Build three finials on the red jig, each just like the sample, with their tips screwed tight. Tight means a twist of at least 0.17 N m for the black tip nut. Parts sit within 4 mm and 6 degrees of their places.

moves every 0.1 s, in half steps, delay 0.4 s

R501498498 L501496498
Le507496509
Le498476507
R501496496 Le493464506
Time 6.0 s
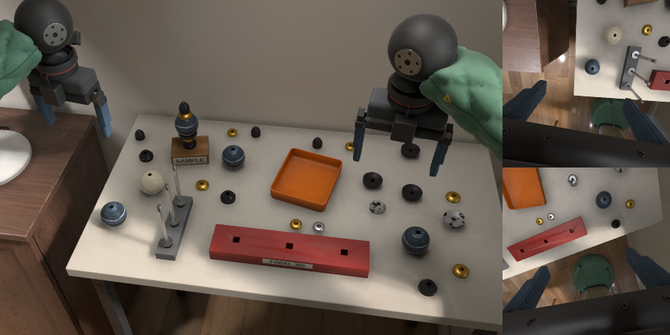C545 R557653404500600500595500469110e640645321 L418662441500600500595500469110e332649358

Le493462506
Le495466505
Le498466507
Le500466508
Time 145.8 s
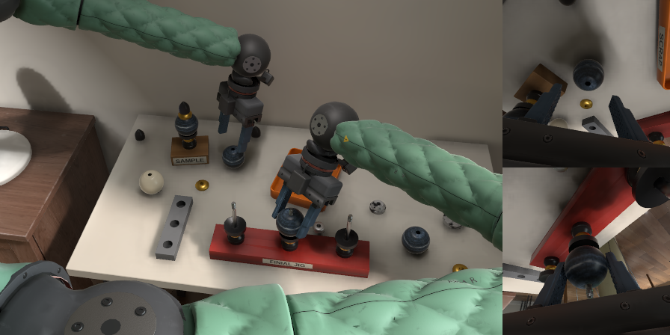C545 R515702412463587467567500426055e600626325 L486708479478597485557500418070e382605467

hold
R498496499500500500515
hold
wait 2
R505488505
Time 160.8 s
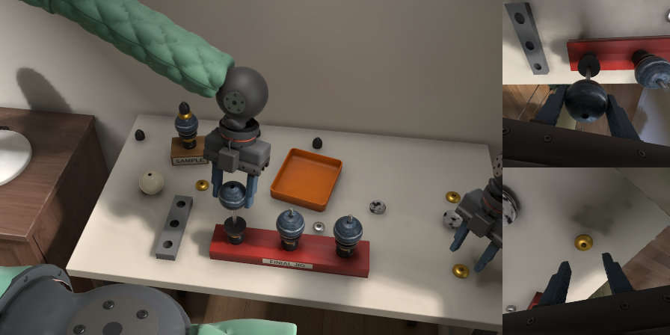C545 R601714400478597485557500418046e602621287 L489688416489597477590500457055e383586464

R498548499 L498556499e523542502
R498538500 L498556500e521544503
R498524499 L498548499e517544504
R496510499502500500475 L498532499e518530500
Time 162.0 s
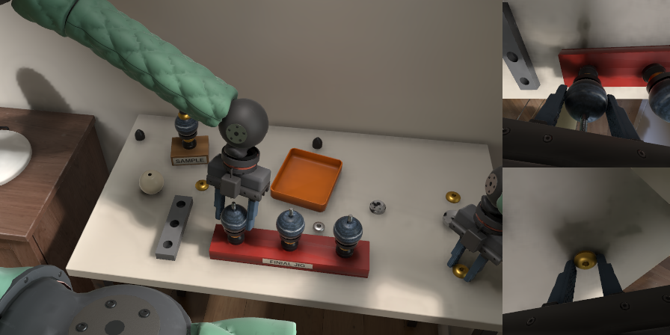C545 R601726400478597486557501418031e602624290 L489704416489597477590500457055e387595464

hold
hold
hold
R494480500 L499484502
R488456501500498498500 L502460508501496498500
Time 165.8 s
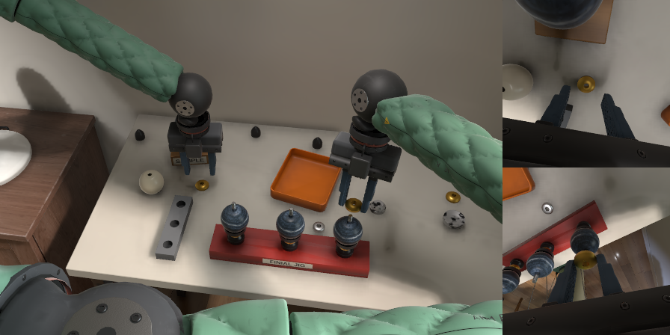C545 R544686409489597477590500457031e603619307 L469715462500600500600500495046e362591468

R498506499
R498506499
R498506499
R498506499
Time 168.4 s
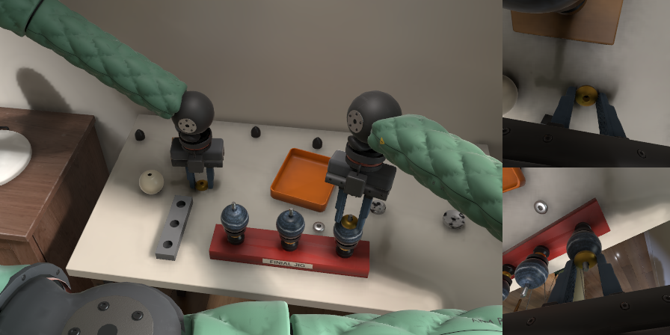C545 R543694407489596476590500457031e603621307 L469726461500600500600500495031e365598469

R505460511501504498500e501488512 L502456491
R520444524503508497500 L512432472
R545442540507512496500 L525424444e529464491
R566466550507516496500 L537426425e542462487
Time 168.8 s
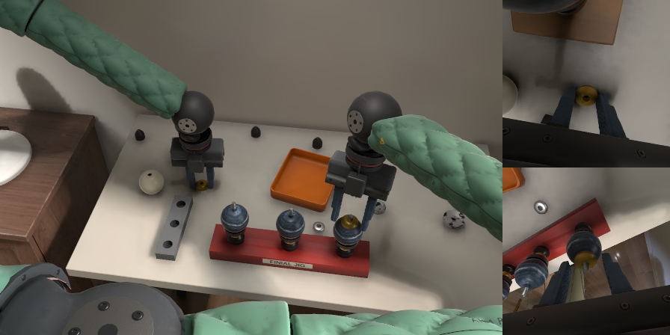C545 R544695407488596476590500457046e603621307 L469726461500600500600500495031e365598469

R579502552507518496500 L542426420e546464486
R583530551509520494500 L540428420e544466485
R582540550509520494500 L538428420e544468485
R580544548509518494500 L537428419e547468482
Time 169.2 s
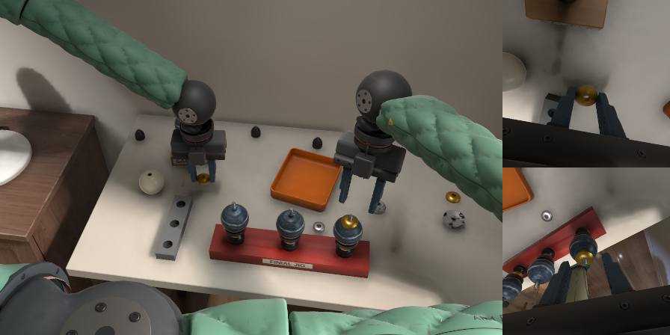C545 R547687411489597479588500453046e603618307 L471717458500600500600500495031e366590467

R580544548508516492500 L537426419e550466479
R582546548508518492500 L536430423e549470480
R584546547508518492500 L531440435e543478483
R584548547508518492500 L521458453
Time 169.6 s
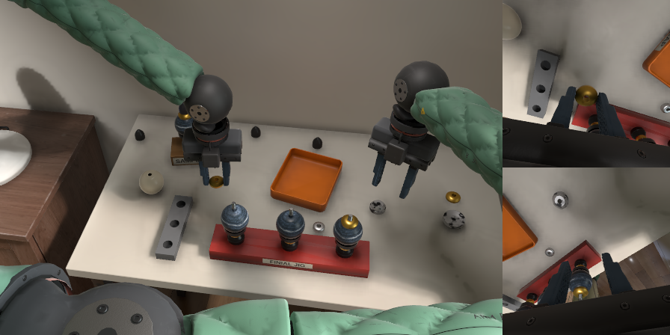C545 R566690423490599486580500440046e603619309 L481700439500600500600500495031e374580464

R582548550506518492500 L509480477
R582546550506518492500
R580544548508518492500
R572538542508516492500 L496496499
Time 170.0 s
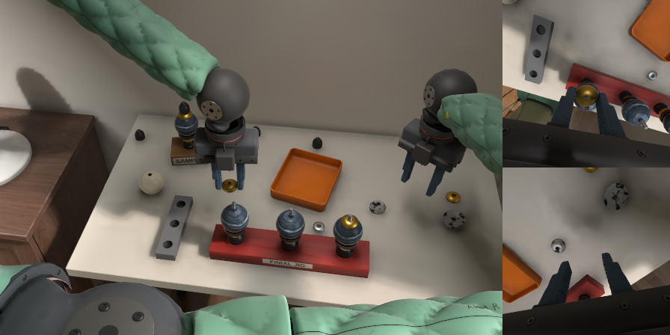C545 R582698432492599492573500432046e602621313 L488687425500600500600500495031e383571459

R559530531504514493500
R538520519503508495500 L497498497
L498502499
R500498502501500498500 L496506501
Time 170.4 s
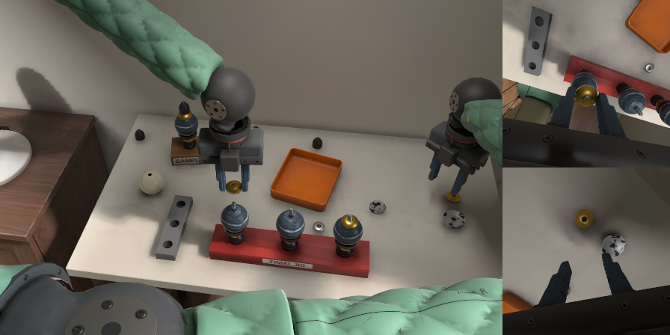C545 R602710444496600498562500422046e601625321 L490684421500600500600500495031e384570459

L496504501
L496502501
L498500500
hold
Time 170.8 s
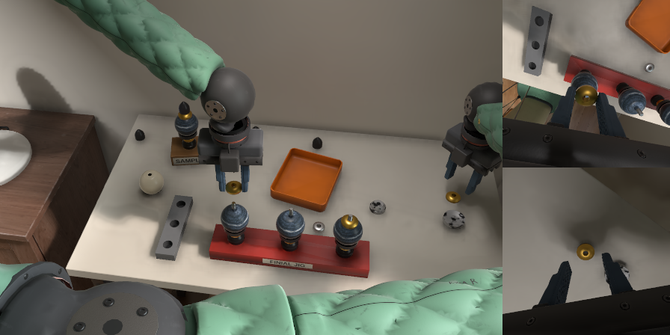C545 R611715449499600500557500418046e600627326 L490684421500600500600500495031e384570459

L498498499
hold
hold
L496498491
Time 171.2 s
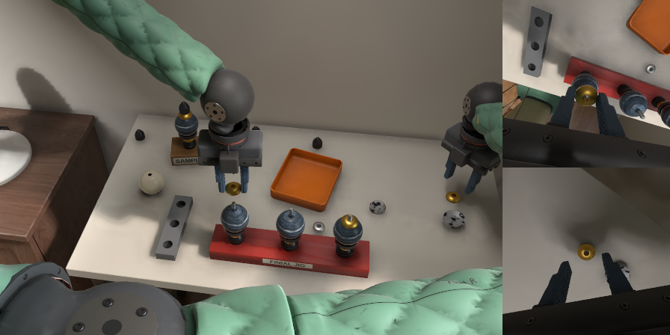C545 R611715449500600500557500418046e600627326 L490686422500600500600500495031e384571459

L496500483
L497502478
L497504480
L498506484
L498506490
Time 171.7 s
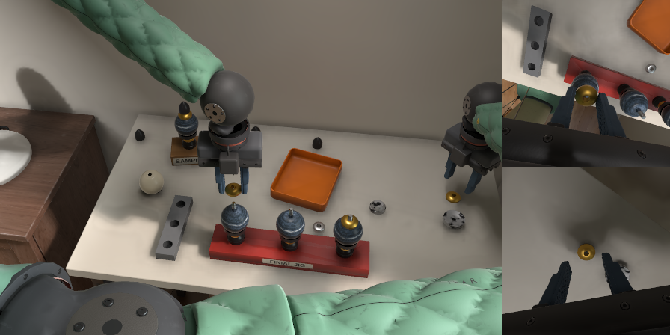C545 R611715449500600500557500418046e600627326 L490686421500600500600500495031e384571459

L497506495
L497506497
L497506497
L498508499
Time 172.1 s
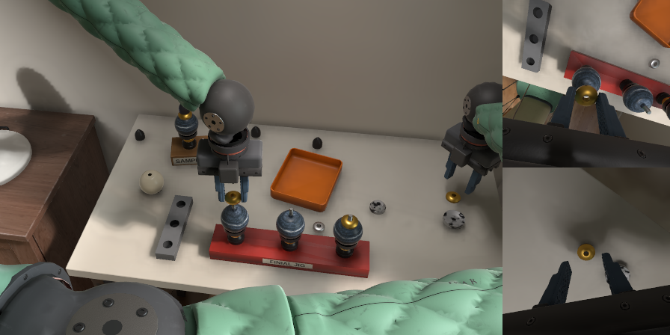C545 R611715449500600500557500418046e600627326 L490688417500600500600500495031e386571458

L498508499e513514501
L498506499
L498502499
hold
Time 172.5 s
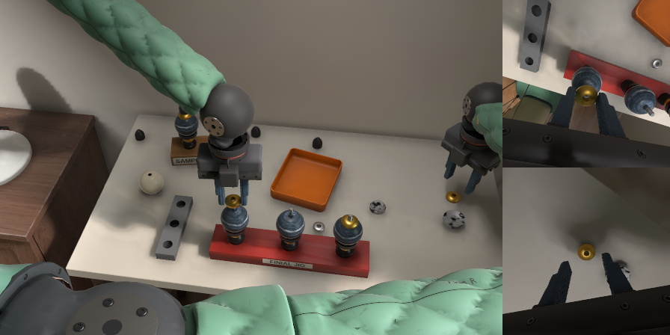C545 R611715449500600500557500418046e600627326 L490689417500600500600500495031e387572459

hold
hold
R497518497 L498508499
R495538497e493518529 L498518499
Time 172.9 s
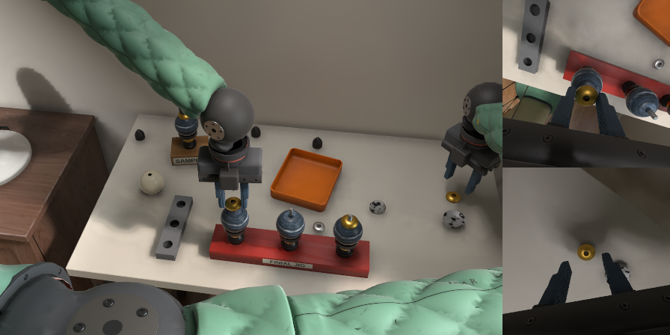C545 R611715449500600500557500418046e600627326 L490691417500600500600500495031e388573459

R495548497e492516527 L498518499
R498538499 L498510499
R499526496
R498512499 L498504499
hold
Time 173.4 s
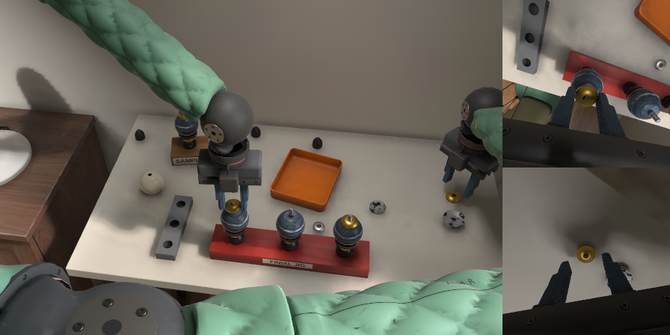C545 R611719449500600500557500418046e600628327 L489693417500600500600500495031e388574459

hold
R498494499500502500475
hold
hold
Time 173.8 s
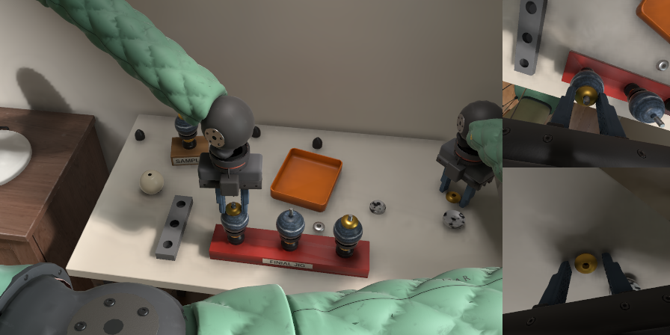C545 R611726449500600500557500418046e600630328 L490695417500600500600500495031e389575459

hold
hold
hold
L498498499500500500515
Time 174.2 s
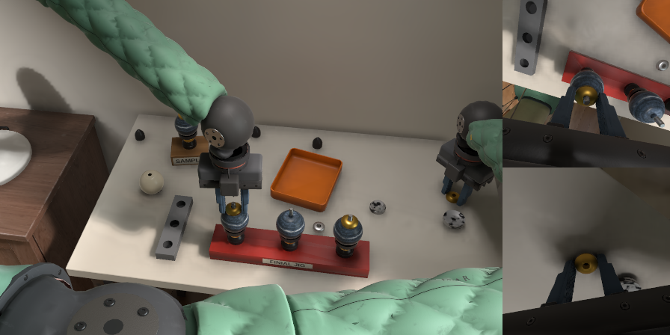C545 R611726449500600500557500418033e599630328 L490695417500600500600500495031e389575459

hold
hold
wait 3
R493482498 L498486507502500500500
R486458493500498500500 L501468520504498499500
